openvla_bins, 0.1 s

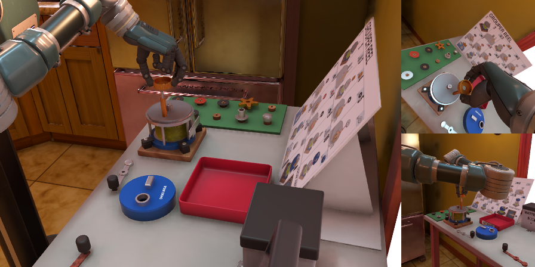R -82 -119 909, 7 85 52, 100 -9 1, 36, tips 15 20 124, 24 71 125, 6 70 126, -10 42 56, -22 42 51. Base. Camera 554, -6 -85 -52

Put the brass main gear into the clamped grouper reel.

127 129 128 128 128 128 57 128 128 128 128 128 128 128 128 128 128 128 128 128 128 128 128 128 128
